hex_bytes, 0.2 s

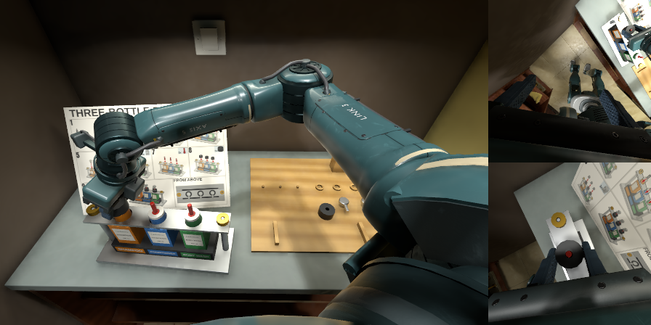R -272 385 305, -41 90 12, 26 -1 96, 42. L -381 7 17, 0 100 0, 82 0 58, 110. Base. Head -35 41. Camera 549, 0 66 75, 100 0 0

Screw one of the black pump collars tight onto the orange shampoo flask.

7FC81B7FE800800800B38800800800800800800000800800800800800
